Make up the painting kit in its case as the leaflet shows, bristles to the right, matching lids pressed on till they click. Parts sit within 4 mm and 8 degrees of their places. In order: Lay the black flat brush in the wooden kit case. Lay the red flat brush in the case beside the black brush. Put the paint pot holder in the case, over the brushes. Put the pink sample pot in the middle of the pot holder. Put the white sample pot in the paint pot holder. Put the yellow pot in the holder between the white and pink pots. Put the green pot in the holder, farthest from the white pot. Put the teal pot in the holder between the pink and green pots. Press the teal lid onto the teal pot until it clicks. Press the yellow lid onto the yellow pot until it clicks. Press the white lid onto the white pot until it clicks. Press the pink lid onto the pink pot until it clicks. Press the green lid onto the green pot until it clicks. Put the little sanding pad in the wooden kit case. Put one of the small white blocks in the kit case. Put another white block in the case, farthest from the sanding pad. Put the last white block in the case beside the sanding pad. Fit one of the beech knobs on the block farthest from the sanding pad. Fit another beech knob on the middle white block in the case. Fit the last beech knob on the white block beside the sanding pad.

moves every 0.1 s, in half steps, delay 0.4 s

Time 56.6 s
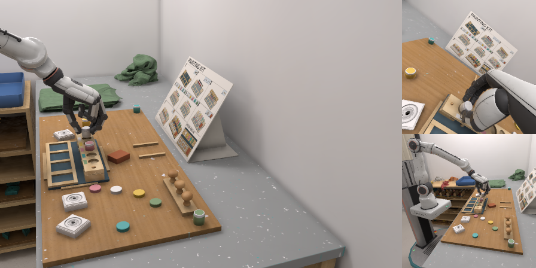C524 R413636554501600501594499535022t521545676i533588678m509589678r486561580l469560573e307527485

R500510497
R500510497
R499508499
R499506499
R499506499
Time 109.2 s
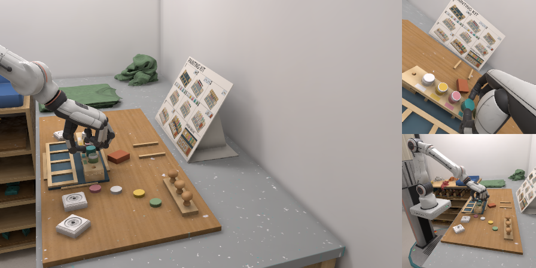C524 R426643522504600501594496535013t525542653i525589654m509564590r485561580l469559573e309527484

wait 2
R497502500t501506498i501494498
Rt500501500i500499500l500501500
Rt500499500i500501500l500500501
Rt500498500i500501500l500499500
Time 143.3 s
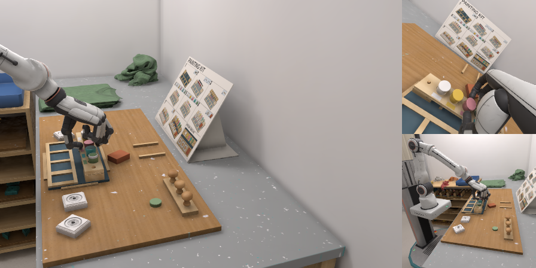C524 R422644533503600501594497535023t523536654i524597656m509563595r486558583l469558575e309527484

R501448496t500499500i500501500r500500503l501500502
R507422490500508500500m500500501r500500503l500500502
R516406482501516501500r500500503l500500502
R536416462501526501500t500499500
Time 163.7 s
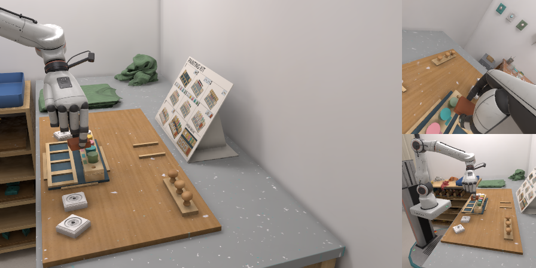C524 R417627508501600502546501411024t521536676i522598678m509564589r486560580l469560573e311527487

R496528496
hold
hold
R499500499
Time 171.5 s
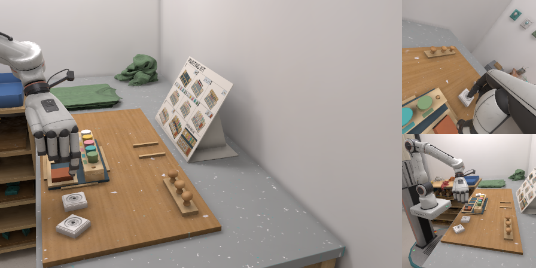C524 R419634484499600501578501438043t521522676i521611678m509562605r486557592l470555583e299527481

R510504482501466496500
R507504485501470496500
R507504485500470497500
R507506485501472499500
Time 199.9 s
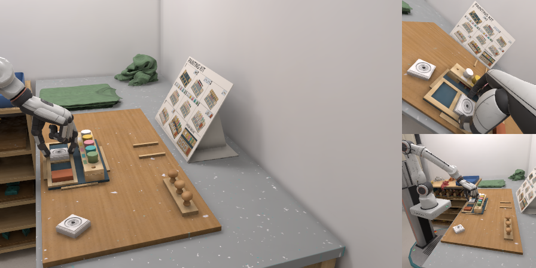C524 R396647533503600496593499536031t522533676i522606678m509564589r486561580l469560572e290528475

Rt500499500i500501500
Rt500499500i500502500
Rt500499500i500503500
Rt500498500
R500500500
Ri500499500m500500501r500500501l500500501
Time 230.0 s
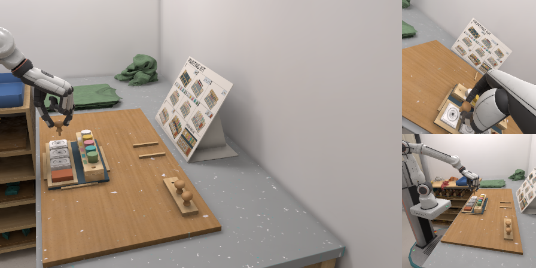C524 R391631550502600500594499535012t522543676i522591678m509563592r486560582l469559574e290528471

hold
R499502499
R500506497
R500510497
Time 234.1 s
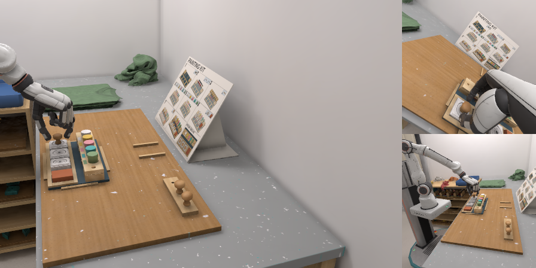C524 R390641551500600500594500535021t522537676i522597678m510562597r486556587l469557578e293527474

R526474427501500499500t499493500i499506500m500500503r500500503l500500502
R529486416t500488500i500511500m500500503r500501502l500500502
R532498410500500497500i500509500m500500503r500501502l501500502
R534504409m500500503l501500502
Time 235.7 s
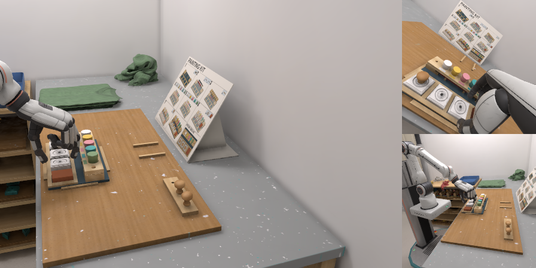C524 R404641514504600501594496535039t522524676i522608678m509562605r486557594l470555584e284529478

R499520499
R499514499
hold
hold
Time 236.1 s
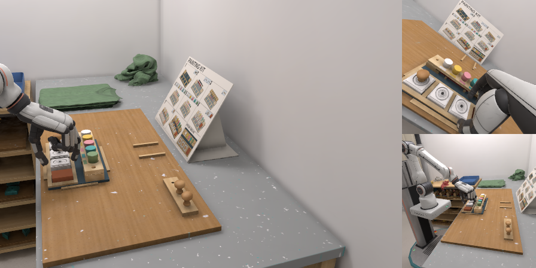C524 R404645514504600501594496535039t522524676i522608678m509562605r486557594l470555584e286528479

Rt500503500i500497500
Rt500506500i500495500
hold
Rt500505500i500495500
Rt500504500i499500500
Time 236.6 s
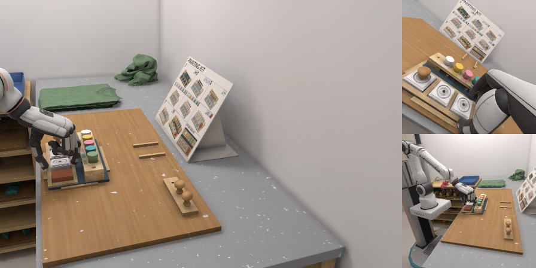C524 R404646514504600501594496535039t522524676i522608678m509562605r486557594l470555584e287528479

Rt499500500i500498500
Rt500503499i500494499m500500498r500500498l500500498
Rt500506499i501491499m500499495r500500496l501501496
hold
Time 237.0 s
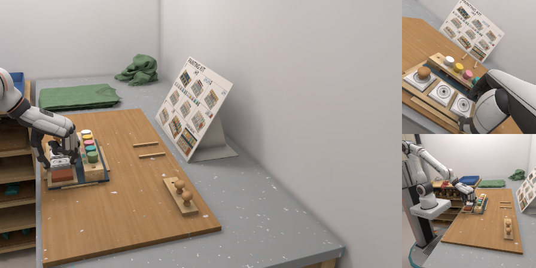C524 R404646514504600501594496535032t522530677i521605678m509562605r486557594l470555584e287528479

Rt501507500i501492499m500500495r500500496l501501496
Rt501507499m500500495r500500496l501501497
Rr500500496l501501497
Rm500500496r499501496l500501497
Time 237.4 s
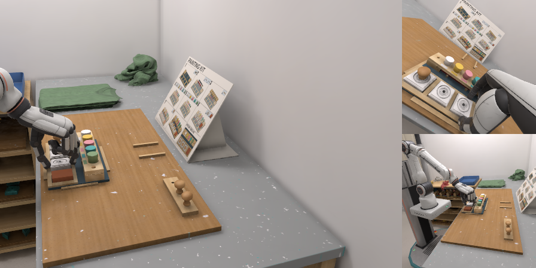C524 R404646514504600501594496535030t521530676i521603678m509561601r486557590l470556581e287528479

Rm500500496r499501496l500501497
R500500500
R501500501m500501496r500501496l500501497
hold
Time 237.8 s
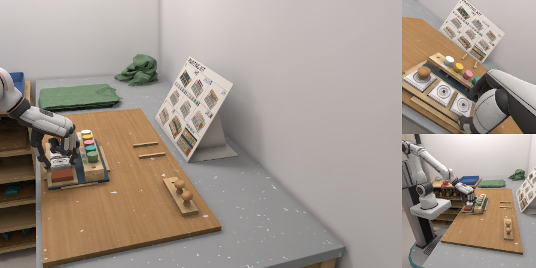C524 R404646514504600501594496535030t522531676i522603678m509561596r486557586l470557577e287528479

R500498503
R499500501t500507499m500502498r500502498l500501498
R500502500
hold
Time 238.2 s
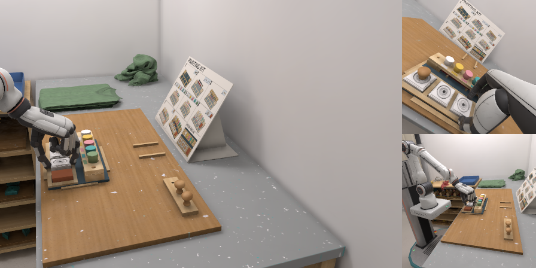C524 R404647514504600501594496535031t522531676i522603678m509562591r486558581l469559574e288528479

Rt501505499i501494499r499502500
Rm500499501r499501501l501499502
Rm500499502r499500502
hold
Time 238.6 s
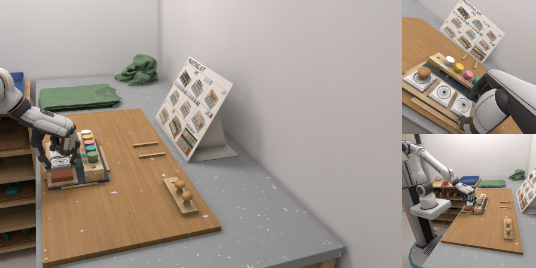C524 R404647514504600501594496535032t521530676i522603678m509564589r486560579l469560572e288528479

Ri500494499m500500502r500499501l501499502
hold
Rr500500501
Rt500503500i500497500l500501500
Rt500499500i501500500m500500499r500500499l500501499
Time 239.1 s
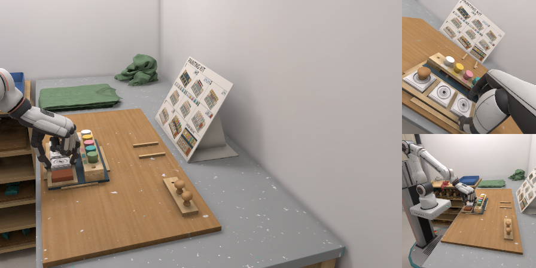C524 R404647514504600501594496535031t521530676i521603678m509563592r486560582l469558575e288528479

Ri500501500r500500499
R499498499t500498500i500502500
Rt500497500i500503500
Rt500498500
Rm500499504r500499503l500499502
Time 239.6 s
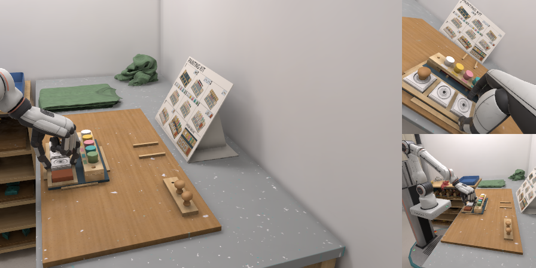C524 R404647514504600501594496535033t521529676i521604678m509563591r486560582l469559574e288528479

Rt500499500i500501500m500499508r500498506l500500504
R500486500m500498510r500499506l501498507
R501464499t500500501i500499500m500500511r500498507l501497507
R514440495t500505501i500495500r500499507l501497507
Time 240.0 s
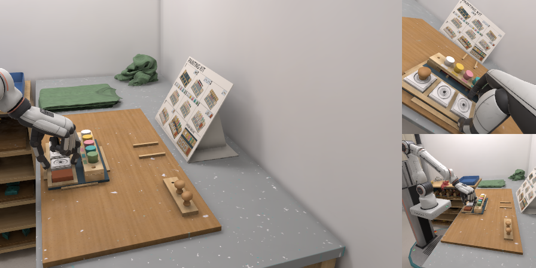C524 R404647514504600501594496535036t521527676i521606678m509563592r486559582l469559574e288528479

R533426488t500505500
R558428480t500506500i500495500
R577448473t500501500i500499500
R592468469500500503500t500504499i500496499m500500499r500500499l501501499
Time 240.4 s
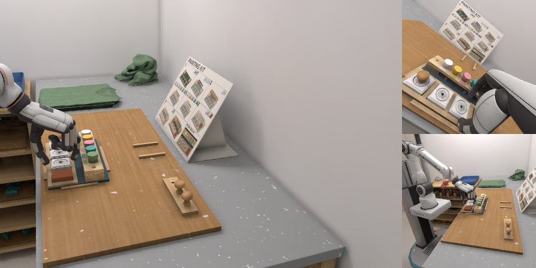C524 R405640514504600501594496535035t521527677i521605678m509562605r486557591l469555583e284529478

R597484467t500502500i500497500m499500500r500501500l501500500
R598494466t500503499m500500499l500500499
R598498466t500505499i500495499m500500496r500501497l500500497
R598498466499502499500t500501500i500498500m500500501r500499500l501500500
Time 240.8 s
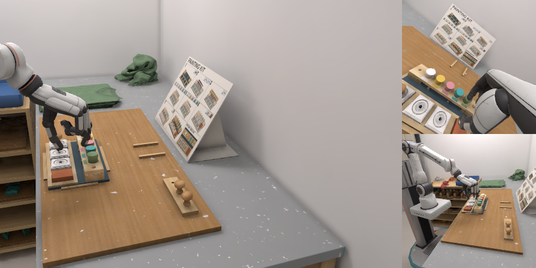C524 R420628509503600501594497535028t521532677i522601678m509562606r486557594l470555585e294527481

R598498466t500501500i500497499m500500501r500499500l501500500
R599498465t500497501i499502501m500500503r500500502l500500502
R598500466500500497500t500499500r500500501
R598498466
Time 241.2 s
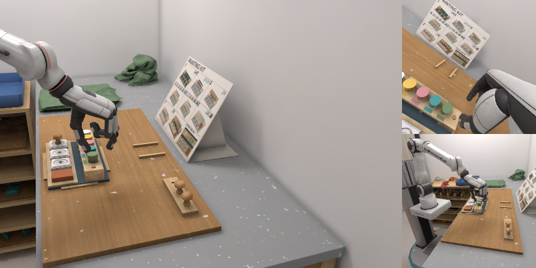C524 R442627501501600501594499535021t521537676i522596677m509562603r486558592l470556583e315527482

R597498467
R597500467500500497500
R599504467499500499500
R595512469
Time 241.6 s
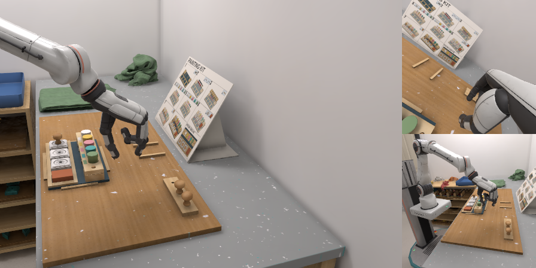C524 R463627494500600501594500535024t521535676i521599678m509562605r486557594l469555585e336533481

R591520470
R571530476
R544538485
R520530495
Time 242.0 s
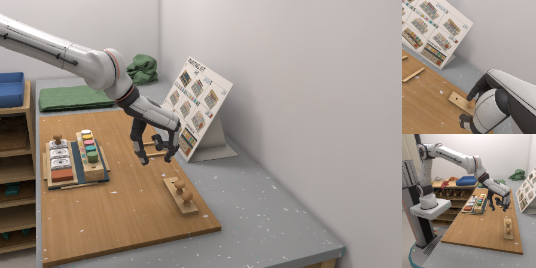C524 R485628487499600500594501535024t521535676i521599678m509562605r486557594l469555585e355544478

hold
R500498500
hold
hold
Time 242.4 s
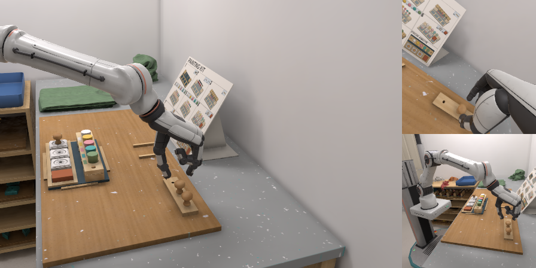C524 R496636483499600501594501535024t521535676i521599678m509562605r486557594l469555585e366553476

hold
R499498501
R497496503
hold
hold
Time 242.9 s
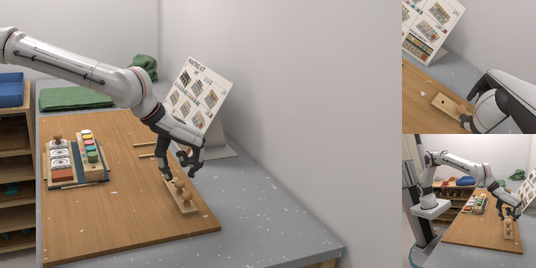C524 R496636483501600500594499535024t521535676i521599678m509562605r486557594l469555585e365553476

hold
R497512500
R497524500
R499528501
R500520500
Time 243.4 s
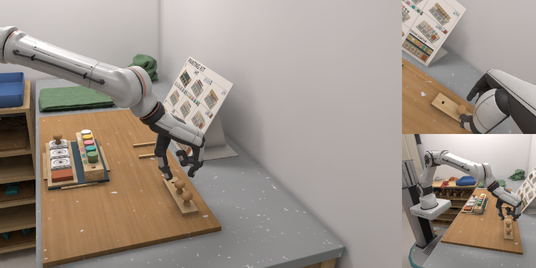C524 R496636483501600500594499535024t521535676i521599678m509562605r486557594l469555585e365553476

R499514499
R497510500
R497506500
hold
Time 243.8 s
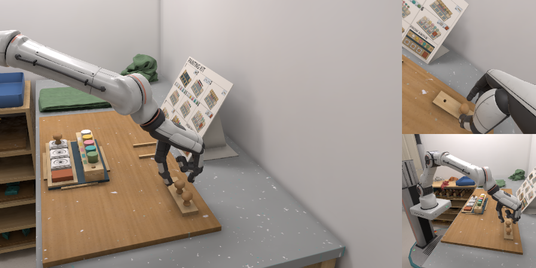C524 R496641483500600500594500535024t521535676i521599678m509562605r486557594l469555585e366554476

hold
Rt500502501i500495500
Rt500504501i500493500
Rt500504500i500493499
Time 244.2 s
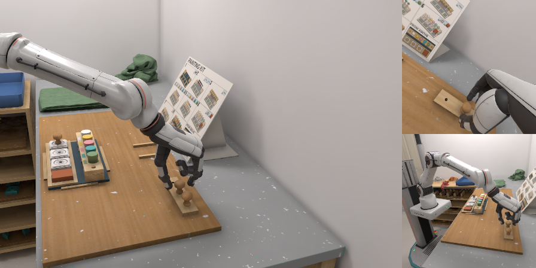C524 R496643483501600500594499535024t521535676i521599678m509562605r486557594l469555585e367554476

Rt500506500i500493500
Rt500506500i501494500
hold
Rt500501499i500497499
Rt500504498i500493498m500500498r500501498l501500498
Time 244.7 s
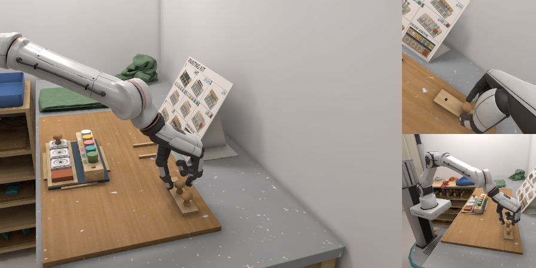C524 R496643483501600500594499535016t521539677i521592678m509562605r486557594l469555585e367554476

Rt500506498m500499495r500500496l501501496
Rt501507498i501493498r500500496
Rm500500495r500500496l501501496
Rm500500495r500500496l501501497
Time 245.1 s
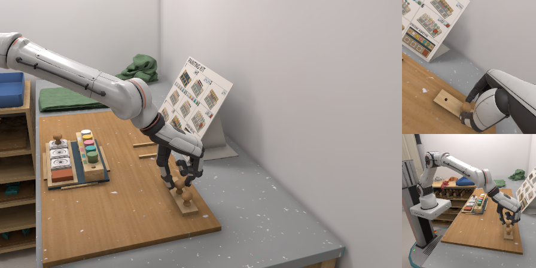C524 R496643483501600500594499535013t521541677i522589678m509562605r486557594l470555584e367554476

Rr500500496l500501497
R497494500m500500496r500501496l500501497
R497474500m500500496r500501496l500501497
R493450501
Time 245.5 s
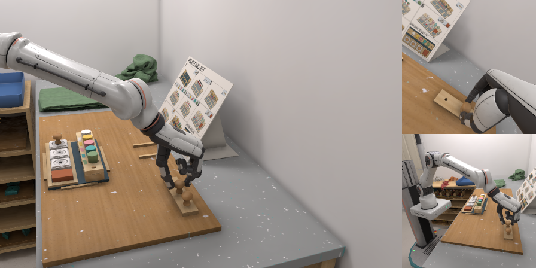C524 R496643483501600500594499535012t522541676i522588678m509562599r486557588l470557579e367554476

R479424510m500501497r499501497l500501498
R460418519
R436430532
R417450541m500501499r500502499
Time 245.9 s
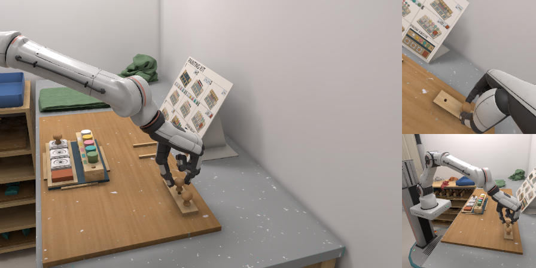C524 R495636483501600500594499535012t522541676i522588678m510562594r486558583l470558575e365552476

R406472547
R402486548500500503500
R397494550
R400498550
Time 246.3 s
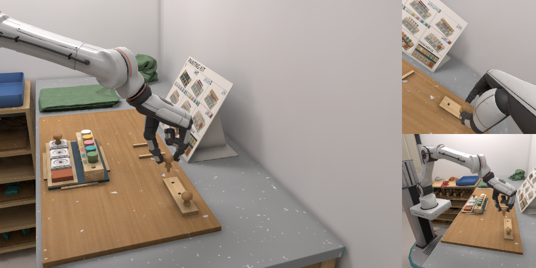C524 R483623490502600500594498535013t522541676i522588678m510563592r486559582l469559574e351541479

R402500548
R400500550
R399500548
R399500548
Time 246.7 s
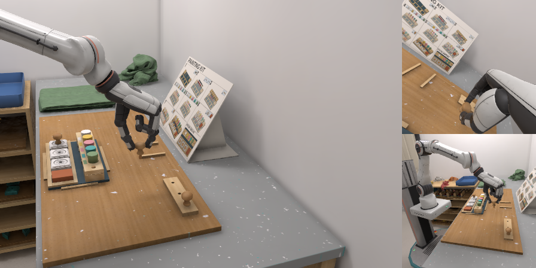C524 R462621500502600500594498534013t522541676i522588678m510564592r486560582l469559574e332531483

R399500551
R399500551
R399500548
R402502548
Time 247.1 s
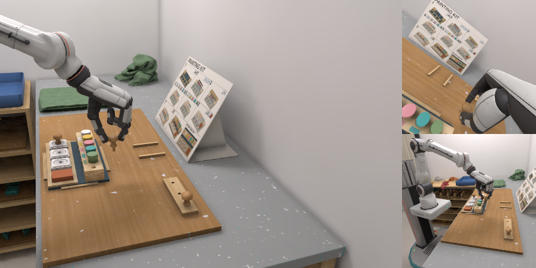C524 R441622511502600500594498534013t522541676i522588678m510564592r486560582l469559574e313527483

R400506550
R402514548
R409530544
R422546540
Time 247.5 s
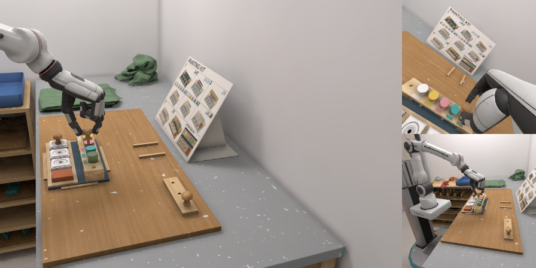C524 R420622522502600500594498534013t522541676i522588678m510564592r486560582l469559574e294527480

R446554528
R472550514
R490532504
hold
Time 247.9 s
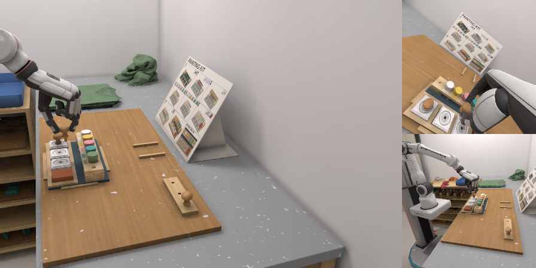C524 R401628532502600500594498535013t522541676i522588678m510564592r486560582l469559574e283529472

hold
hold
hold
hold
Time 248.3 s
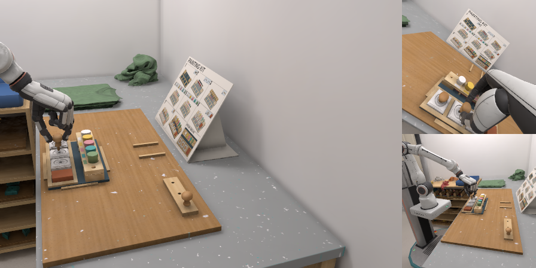C524 R397635534501600501594499535013t522541676i522588678m510564592r486560582l469559574e284529472

hold
R501502499
hold
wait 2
R500500497
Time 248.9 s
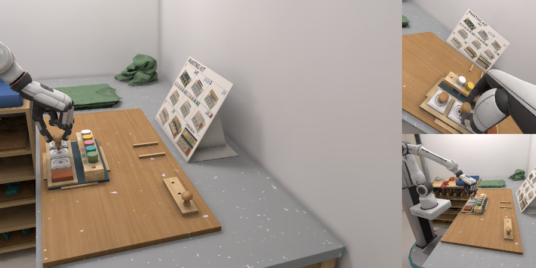C524 R397635534500600501594499535013t522541676i522588678m510564592r486560582l469559574e285529472

R500506497
R499510499
R499512499
R499510499
R501510499
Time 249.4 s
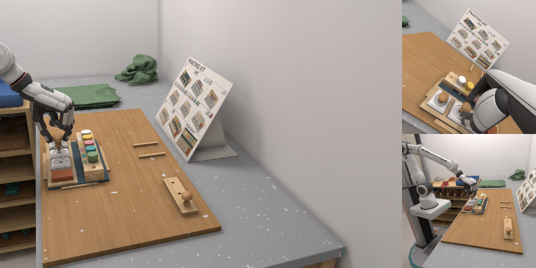C524 R397635534500600501594499535013t522541676i522588678m510564592r486560582l469559574e285529473

R500510500
R499510499
R499510499
R501510499
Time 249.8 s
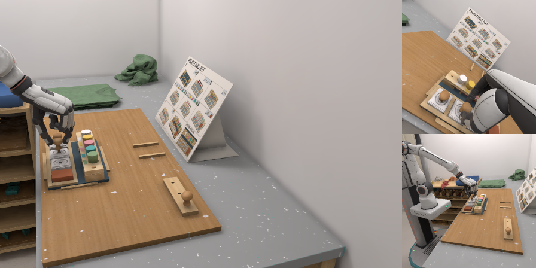C524 R397638533500600501594499535013t522541676i522588678m510564592r486560582l469559574e286529473

R501508499
hold
hold
R499502499t500505499i500495499
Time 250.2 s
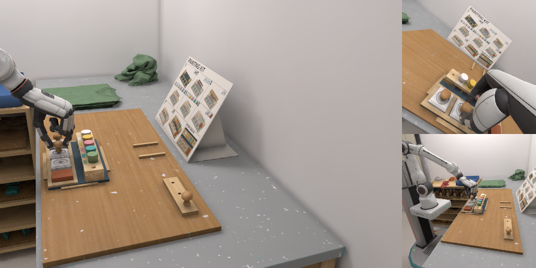C524 R397640534500600501594499535013t522541676i522588678m510564592r486560582l469559574e287528474

Rt500502500i500498500
Rt500499500i500501500
Rt500498500i500501500
Rt500498500i500502500
Rt500497500i500502500
Rt500495500i500506500m500499502r500499502l500499502
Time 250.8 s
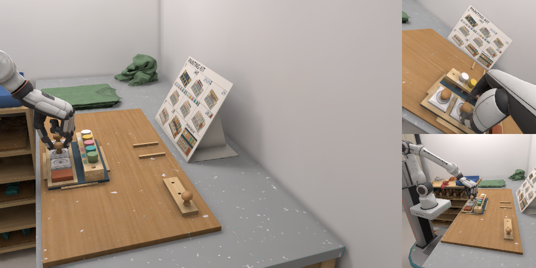C524 R397641534500600501594499535015t522540676i522589678m510564592r486560582l469559574e288528474

Rt500496500i500506500m500499507r500500504l501497504
Rt500499500m499500506r500500506l500499504
Rm499501506r500499505l501497505
R500494500m499501505r500500505l501498504
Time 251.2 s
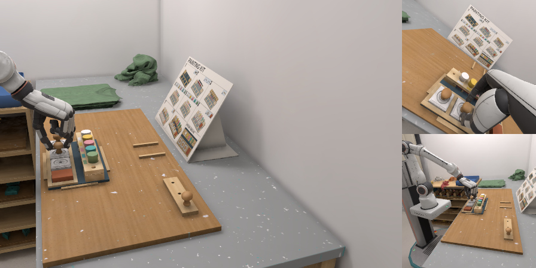C524 R397641534500600501594499535019t521537676i522592678m510563592r486560582l469559575e288528474

R500476500m500500503l501498504
R504454496m500500503r500500503
R524440482m500500503l500500502
R549440470t500499500i499501499r500499502l500501502
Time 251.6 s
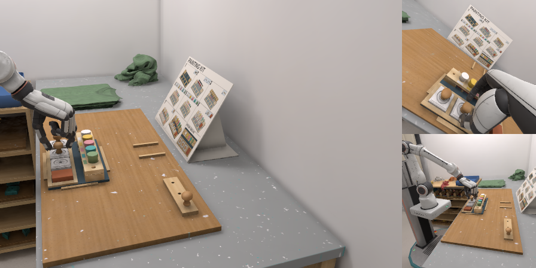C524 R397641534500600501594499535023t521536676i522597678m509563600r486559589l470555581e288528474

R570456457m500499502
R584474449i499501500m500499502r500499502
R588490445
R587496443r500499501
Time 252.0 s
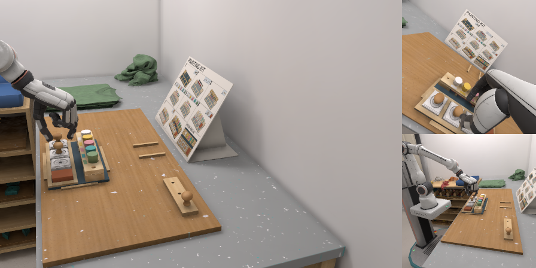C524 R402630530501600501594499535022t521536676i522597678m509563604r486559592l470555584e285529474

R590498440
R590498443
R590500443
R590500443
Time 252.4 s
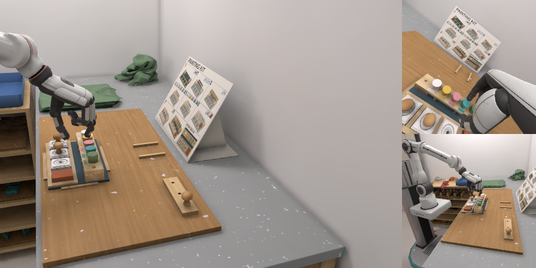C524 R421626519499600501594500535023t521535676i521599678m509562605r486558594l470556585e297527481

R587500443
R587500443
R587500443
R588498445
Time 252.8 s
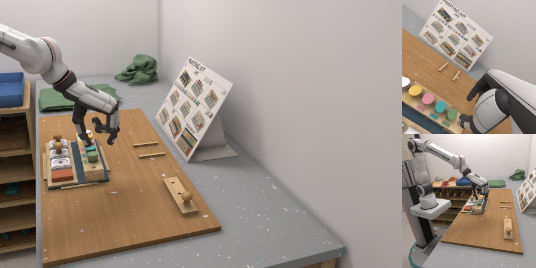C524 R443626505499600501594500535023t521535676i521599678m509562605r486557594l470556585e315527483

R590498443
R588500445
R588500445
R587500446
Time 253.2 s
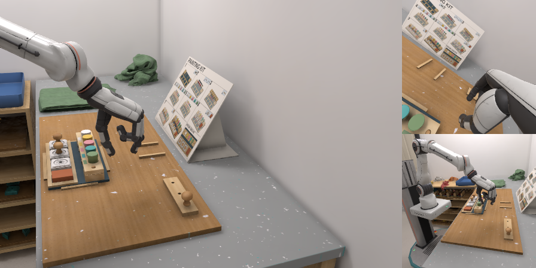C524 R462626493499600501594500535023t521535676i521599678m509562605r486557594l470556585e332532481

R588502445
R584508446
R584518449
R576530454
